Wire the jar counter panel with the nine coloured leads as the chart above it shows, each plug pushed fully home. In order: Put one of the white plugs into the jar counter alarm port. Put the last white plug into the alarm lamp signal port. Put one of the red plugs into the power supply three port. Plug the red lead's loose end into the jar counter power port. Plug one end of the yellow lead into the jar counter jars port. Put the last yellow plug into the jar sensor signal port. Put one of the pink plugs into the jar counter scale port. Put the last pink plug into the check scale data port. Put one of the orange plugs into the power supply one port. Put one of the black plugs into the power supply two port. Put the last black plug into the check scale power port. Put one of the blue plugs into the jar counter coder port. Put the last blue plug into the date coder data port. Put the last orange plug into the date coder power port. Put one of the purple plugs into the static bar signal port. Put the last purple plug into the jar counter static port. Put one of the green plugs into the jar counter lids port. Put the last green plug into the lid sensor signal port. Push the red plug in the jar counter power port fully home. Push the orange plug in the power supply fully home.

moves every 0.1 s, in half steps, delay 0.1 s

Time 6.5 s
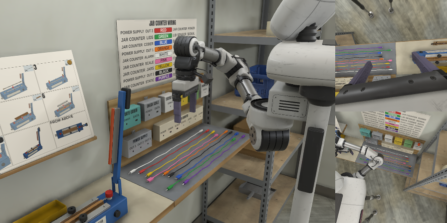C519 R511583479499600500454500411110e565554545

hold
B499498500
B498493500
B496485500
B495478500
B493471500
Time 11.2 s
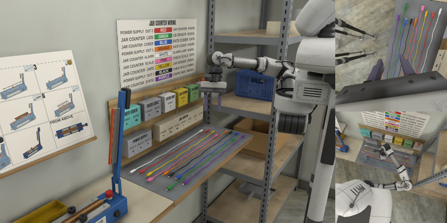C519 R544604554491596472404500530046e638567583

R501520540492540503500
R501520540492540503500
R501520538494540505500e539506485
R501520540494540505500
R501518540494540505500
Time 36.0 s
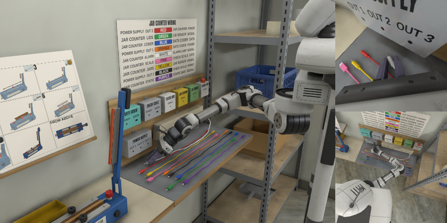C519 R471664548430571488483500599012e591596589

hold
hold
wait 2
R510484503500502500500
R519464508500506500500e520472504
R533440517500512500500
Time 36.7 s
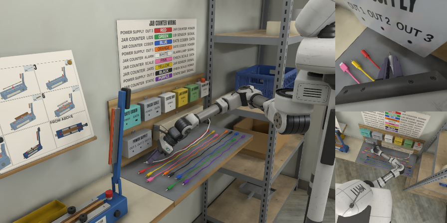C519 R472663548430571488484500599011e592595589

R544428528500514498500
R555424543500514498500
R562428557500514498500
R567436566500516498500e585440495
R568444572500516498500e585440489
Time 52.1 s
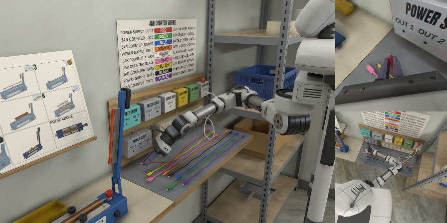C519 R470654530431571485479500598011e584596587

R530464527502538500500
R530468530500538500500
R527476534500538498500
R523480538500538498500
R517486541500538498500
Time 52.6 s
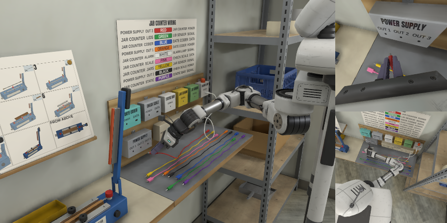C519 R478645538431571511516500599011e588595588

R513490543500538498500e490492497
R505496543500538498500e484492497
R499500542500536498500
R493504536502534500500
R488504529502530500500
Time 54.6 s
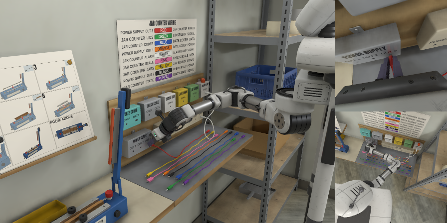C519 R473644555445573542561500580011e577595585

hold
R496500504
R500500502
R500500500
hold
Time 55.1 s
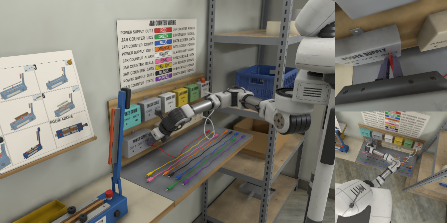C519 R473644556445572542560500580011e577596585

hold
R500500500500500500510
hold
hold
hold
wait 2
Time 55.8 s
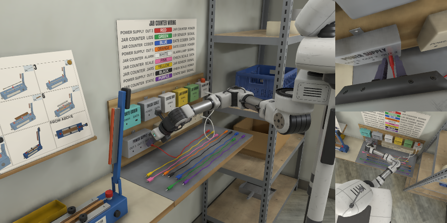C519 R473644556445572542561500580021e577596585

R506492496
R515478491
R533464495500508500500
R556458505500518500500
R568464522502528500500
R571480540502534500500
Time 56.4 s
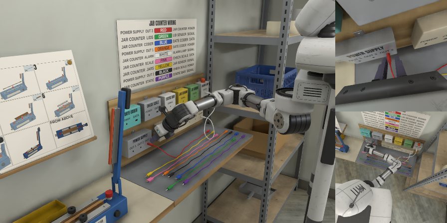C519 R481637555448572546567500575021e582592586

R568494552500538500500e528488506
R566504557500540498500
R563508559500540498500
R561512563500540498500
R561518567500540500500e534478507
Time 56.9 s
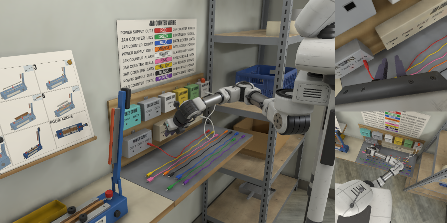C519 R498636569466572561587500549021e590591589

R559522569502540500500e530464504
R559526569502540500500e528454502
R558530571500540500500e526480502
R558532573500538500500e532492505
R558536573500538498500e524488502
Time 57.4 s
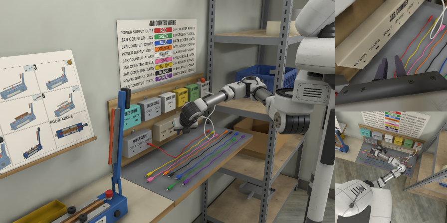C519 R513643586488571569599501516021e598584590

R554538571500538498500e518488501
R554536571502540500500
R553538566502538500500
R549536562500534500500
R540530551500528500500
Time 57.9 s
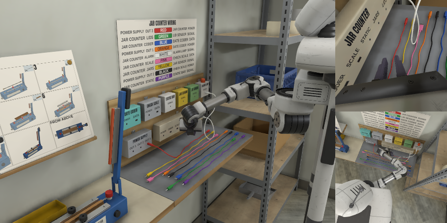C519 R527652604512571569598500483021e603586591

R531524537500522500500
R518516522502514500500
hold
R502502502
hold
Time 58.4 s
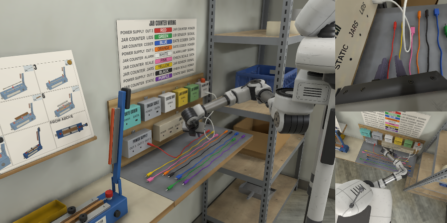C519 R533657611521571567595501469021e604589591

hold
R507506519
R513512535
R517520543
R513526539
R508526527
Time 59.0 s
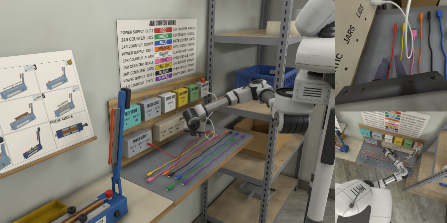C519 R535660618522571567595500469021e608590591

R505522512
R502512504
hold
hold
R500500500500500500479
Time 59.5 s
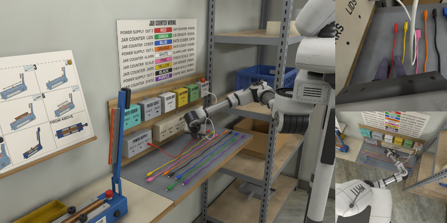C519 R536664620521571567595500469021e608591591

hold
hold
hold
hold
hold
hold
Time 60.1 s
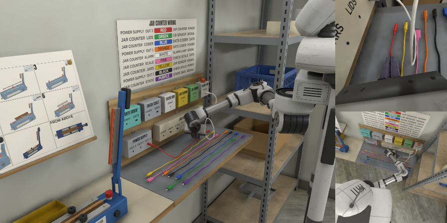C519 R536664620522571567595500469002e608591591

hold
R495488492500502500500
R487476483500504500500
R477472468500508500500
R468480455500512498500e444482493
R462488447500516498500e425464488
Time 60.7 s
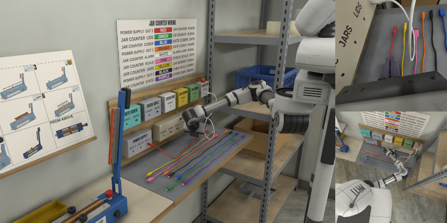C519 R533660616524571566594501465002e602589591

R462490445500516500500e425454484
R466492445500514500500e424450478
R466494443498514500500e432468478
R464496443498514500500e432472474
R466500443498512500500e436484475
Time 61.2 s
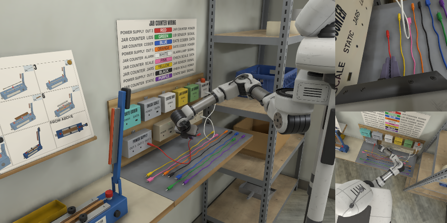C519 R524657602533571563589500454002e583580586

R470508447500510500500
R475516456500510500500
R486528473
R495532492500502500519
R500524500
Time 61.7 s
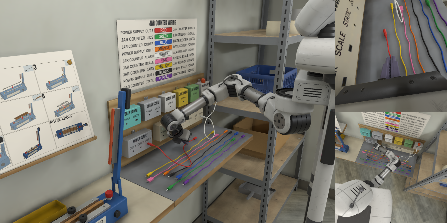C519 R518661591538571560585500447002e574583582

hold
hold
hold
hold
hold
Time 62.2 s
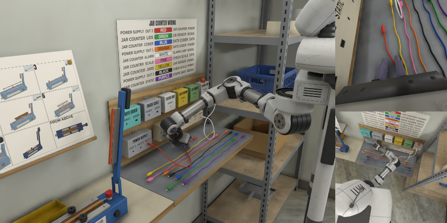C519 R518663591537571560585500447021e573583582

hold
R504488502500492500509
R507476509500484500500
R517460517500476500500
R524454528500468500500
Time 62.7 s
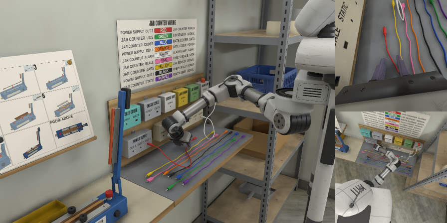C519 R519660593533571562589500453030e578579584

R533458541500462500500
R538472549500462500500
R538492553500464500500
R532510549500466500500
R521518538500474500500
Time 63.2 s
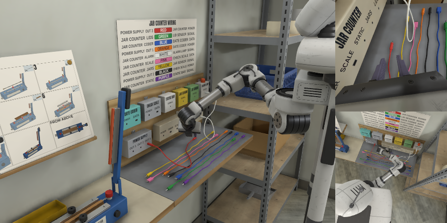C519 R526653602514571569598500481030e594569586

R510516523500482500500
R505510510500490500500
hold
hold
hold
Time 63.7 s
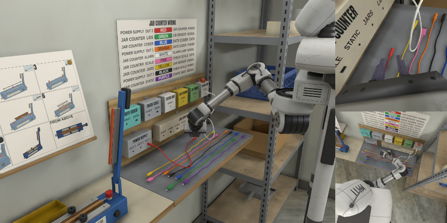C519 R530656608504571571600500495030e602568587

hold
R500500502
hold
R500502502
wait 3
R500506520500504500497
R501514538500508500497
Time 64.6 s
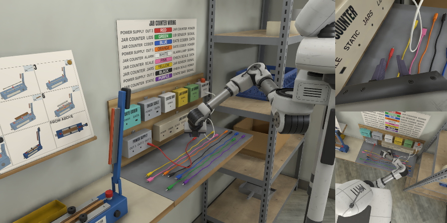C519 R530656608504571571600500495030e602568587

R502524546500510500500
R503530540500510500500
R502530526
R499524514
R500514504
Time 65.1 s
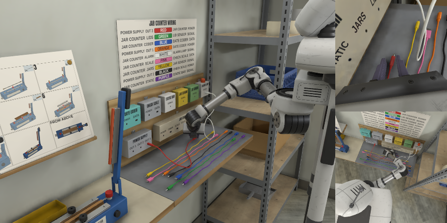C519 R530662618509571570599500488027e601574588

hold
hold
R500498500500500500473
hold
R500500500
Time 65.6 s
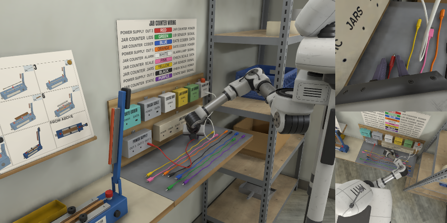C519 R530664618509571570599500488027e601575589

hold
hold
hold
hold
hold
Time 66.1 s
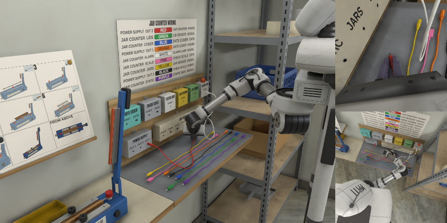C519 R530664618509571570599500488011e601575589

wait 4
R501488492500494500500
R497470482500486500500
R494450471500476500500
R491438461498470500500e548472496
R484438449498464500500e554484498
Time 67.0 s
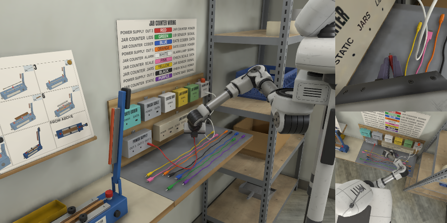C519 R529657614500571571600500500011e607569588

R481442440500462500500e550498500
R476450430500462500500e532490497
R472460423500462500500e524502500
R464470419500460500500e514516505
R458480418498460500500
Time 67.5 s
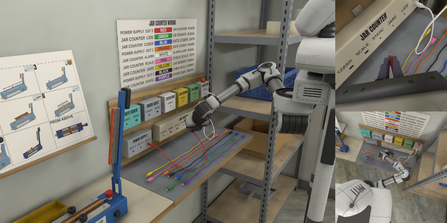C519 R524644599480571567596500529011e615568587

R452486422498462502500
R448492428500462500500
R439498437500460500500
R432504446498460500500e468502499
R429508464498464500500
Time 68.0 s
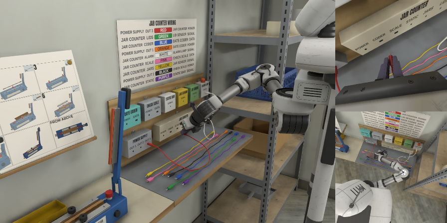C519 R512641580458571556580499560011e611570588

R433512481500468500500
R448512496500474502500
R465512505498482502500
R483506509
R494502504500498500500
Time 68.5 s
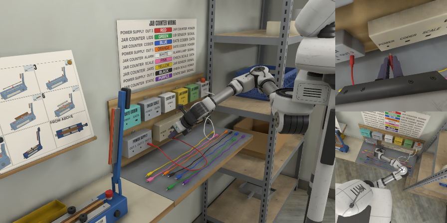C519 R496644575445572543562500579011e605573589

hold
hold
R491500507500498502500
R483500515
R481500516
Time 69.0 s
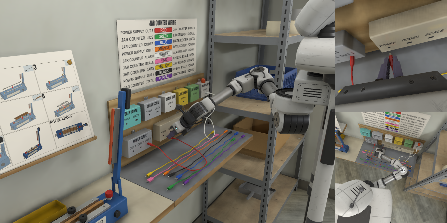C519 R495644577444571542561500579011e605574589

R483500513502498500500
R483500511e490496499
R483500511e490496499
R483500513e490500499
R483500513e492502499
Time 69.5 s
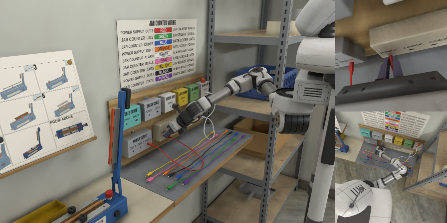C519 R492644579444572542560500580011e603573588

hold
hold
R496500504
R500500500
hold
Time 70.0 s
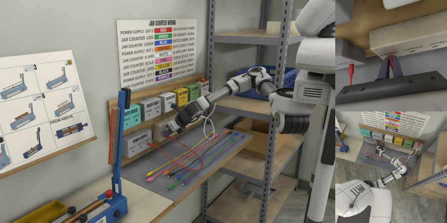C519 R491644580444572542560500580011e602573588

hold
R500500500500500500510
hold
hold
hold
hold
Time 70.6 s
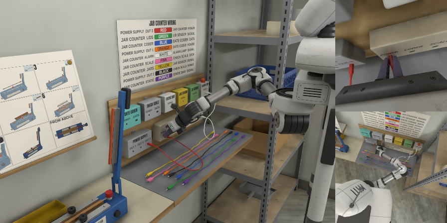C519 R491644580444571542560500580020e602573588

hold
R502496498
R511484493500502500500
R523470488500506500500
R539464489500516500500
R548466496500526500494
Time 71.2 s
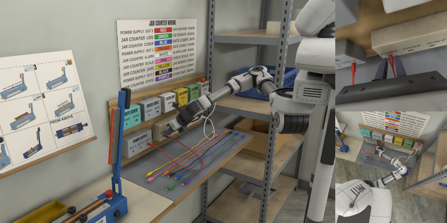C519 R494640578445571544562500578021e605570588

R550476506500536500500e503474492
R547484512500538498500e496484496
R545494516500540498500e494516505
R543500518500540500500e493532509
R543506519500540500500e488524505
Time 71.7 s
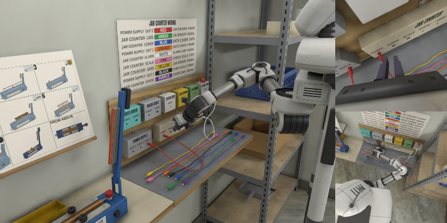C519 R506635580461571558583500555015e605570588

R542508523502540498500
R540512525502540498500
R540518527500540500500
R538524527500540500500e482506499
R538526529500540498500e484500499
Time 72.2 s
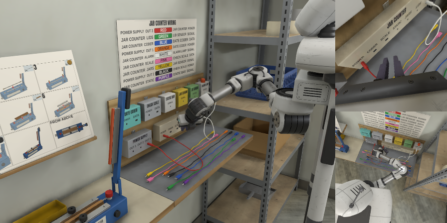C519 R517638586483571568597500523015e602573588

R538528531500540498500e486510501
R537532533500540500500e490520503
R535538533500540500500
R535540533500540500500e486516501
R533538533502540500500e486514501
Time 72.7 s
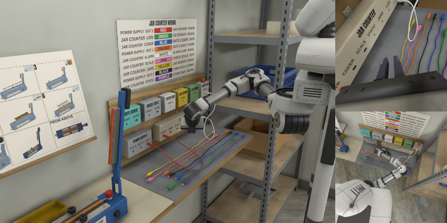C519 R526647594509571570599500488015e599577589

R534536531502540500500e482504499
R530534527500536498500e480498496
R524530524500532500500e480502496
R519522518500526500500
R511514511500518500500
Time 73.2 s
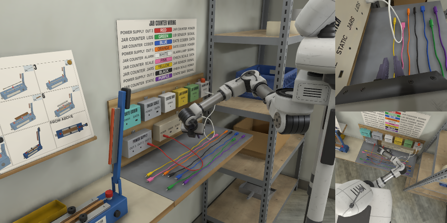C519 R534656601530571564590500457015e595578588

R506508504
R502502502500504500500
hold
R500500500500500500500
R502502502
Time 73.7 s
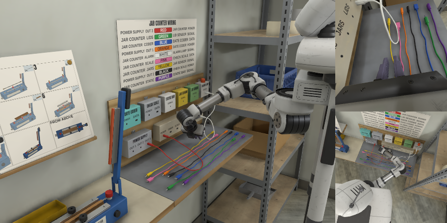C519 R535657602534571562588500452015e595579589

R509506517
R518512532
R523520538
R521526536
R514528525
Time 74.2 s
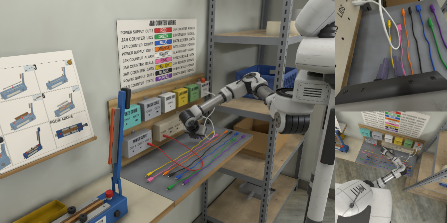C519 R539660608534571562588500452015e598580589

R507524513
R502514502
hold
hold
R500500500500500500485
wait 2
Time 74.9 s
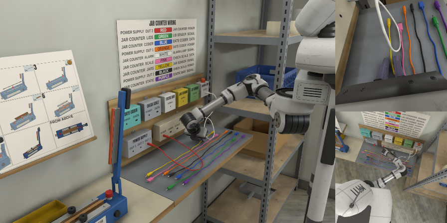C519 R540664611534571562588500452015e599582590

hold
hold
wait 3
R496488496
R491476489
R478474476500502500500
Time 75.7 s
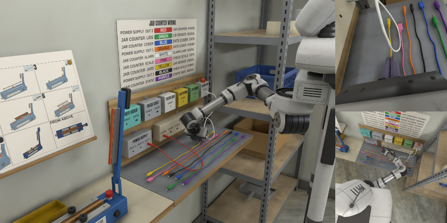C519 R539662610534571562588500452002e599581590

R469482463500504500500
R464488455500504500500
R464490455500504500500e453490488
R464492455e447482484
R462494455500504500500e445484482
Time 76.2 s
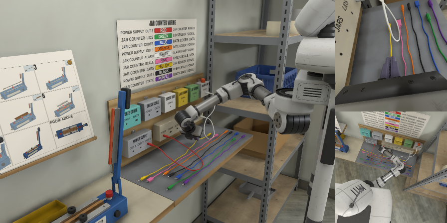C519 R531658601536571561586500450002e588579587

R462496453e451496484
R466500453500504500500e451494482
R471510462e448490478
R476520470e459498483
R485526483e477512492
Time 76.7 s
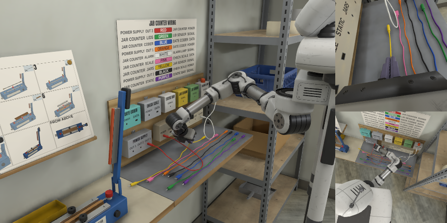C519 R522659590537571560585500447002e576577582

R495528494500500500513e486516497
R500520500e494512500
hold
hold
hold
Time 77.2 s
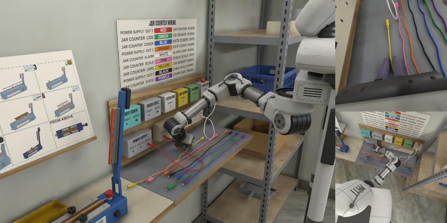C519 R521663588536571560585501447015e574580582

hold
hold
R500502500
hold
R500502500500500498504
R502500500496500502500
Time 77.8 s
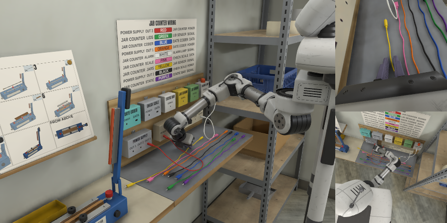C519 R521663588536571560585501447015e574580582

R502496502494500505500
R509482509491500509500
R515466517489500511500
R523446532491500509500
R530434549496500506500
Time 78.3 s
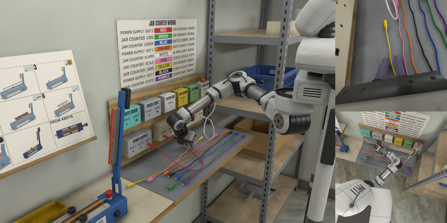C519 R523660590532577556585503447019e582577585

R537432561500502502500
R541438569504504498500
R539458565507508491500
R534476555509512485500
R521494534509512485500
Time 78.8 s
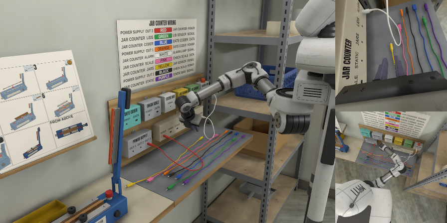C519 R533644606535576555583503444019e595566585

R513500519509508489500
hold
hold
R500500500
hold
R502502502
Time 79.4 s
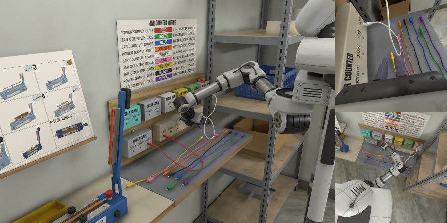C519 R535644610542571557580500440019e593566585

R504512506
R507526513500498500500
R512540521500496500500
R516550525500496500500
R518554528500496500500
